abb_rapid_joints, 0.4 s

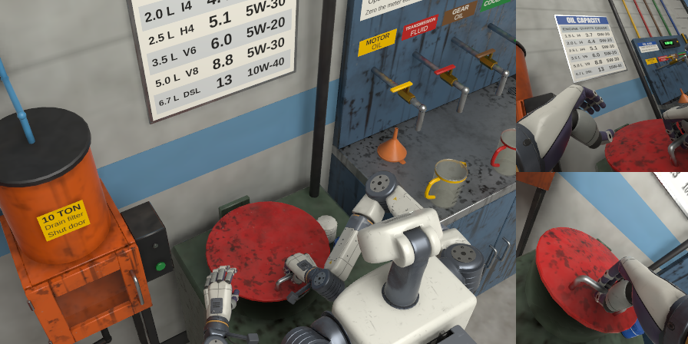R joints 82 11 -119 120 17 -98 122, 455 16 921, 34 -1 -94, 94 1 34, 0, tips 15 36 123, 21 51 125, 4 50 125, -12 54 120, -27 54 109. L joints -34 47 18 135 -57 14 124, 425 225 1079, 59 -63 -51, -56 14 -82, 47, tips 15 -16 124, 21 -77 126, 4 -78 125, -12 -78 122, -27 -80 109. Torso joints 748. Camera -423 619 2435, 62 -35 -71, -50 -86 -1
T_ROB_R: MoveAbsJ [82.3,10.7,-119.2,120.4,17.0,-98.4,121.7], vmax, fine, tool0;
T_ROB_R: g_MoveTo 0.0;
T_ROB_R: Set_thumb [15.3,36.3,123.0];
T_ROB_R: Set_index [21.1,51.0,125.2];
T_ROB_R: Set_middle [4.4,50.3,125.0];
T_ROB_R: Set_ring [-12.4,53.9,120.5];
T_ROB_R: Set_little [-27.5,53.7,109.4];
T_ROB_L: MoveAbsJ [-33.7,47.2,17.9,135.1,-56.6,14.2,123.6], vmax, fine, tool0;
T_ROB_L: g_MoveTo 46.8;
T_ROB_L: Set_thumb [15.3,-15.6,123.8];
T_ROB_L: Set_index [21.3,-77.0,125.6];
T_ROB_L: Set_middle [4.4,-77.9,125.0];
T_ROB_L: Set_ring [-12.0,-78.0,121.8];
T_ROB_L: Set_little [-27.3,-80.1,108.9];
Set_torso [748.3];

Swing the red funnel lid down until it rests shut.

T_ROB_R: g_MoveTo 2.2;
T_ROB_R: Set_thumb [15.3,33.8,123.2];
T_ROB_R: Set_index [21.0,53.2,125.0];
T_ROB_R: Set_middle [4.4,52.7,125.0];
T_ROB_R: Set_ring [-12.1,55.9,120.5];
T_ROB_R: Set_little [-27.7,55.4,109.4];
T_ROB_L: MoveAbsJ [-33.7,47.3,17.9,135.2,-56.6,14.1,123.6], vmax, fine, tool0;
T_ROB_L: g_MoveTo 46.9;
T_ROB_L: Set_thumb [15.0,-15.4,123.9];
T_ROB_L: Set_index [21.3,-76.7,125.1];
T_ROB_L: Set_middle [4.4,-78.0,125.0];
T_ROB_L: Set_ring [-11.9,-78.2,121.8];
T_ROB_L: Set_little [-27.3,-79.7,109.2];
